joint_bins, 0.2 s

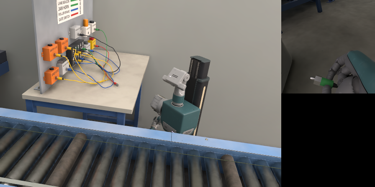R joints -59 7 51 66 121 -81 -75, -85 -364 144, 25 65 -71, 93 -37 -1, 2, tips 18 34 107, 19 57 108, 6 45 62, -10 43 56, -22 42 51. Torso joints 171. Base. Camera 1139 989 1486, -56 -71 -43, -81 58 9

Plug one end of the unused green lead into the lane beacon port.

126 127 129 131 128 128 130 0 128 128 128 128 128 128 128 128 128 128 128 128 128 128 128 142 128 128 128
